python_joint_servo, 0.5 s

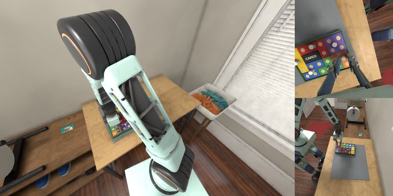R joints -34 28 -9 126 9 27 103, 373 166 66, -1 -1 -100, -100 -9 1, 26. Torso joints 365. Base. Camera -5 104 703, 65 -27 -71, -39 -92 0
arm.servo_j([-0.596, 0.483, -0.162, 2.200, 0.156, 0.477, 1.798])
arm.gripper.move(0.026)
torso.move(0.365)
base.move(0.000, 0.000, 0.000)

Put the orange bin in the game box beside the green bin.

arm.servo_j([-0.615, 0.308, -0.214, 2.115, 0.100, 0.728, 1.821])
arm.gripper.move(0.090)
